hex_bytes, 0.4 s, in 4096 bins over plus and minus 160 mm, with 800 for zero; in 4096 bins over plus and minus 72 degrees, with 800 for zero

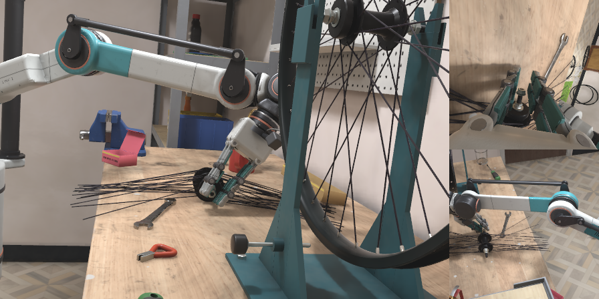R 4 233 940, -50 83 -25, -84 -53 -10, 23. Camera 275, 1 15 99, 100 -10 0

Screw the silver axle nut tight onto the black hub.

80480180D88180681DCE7
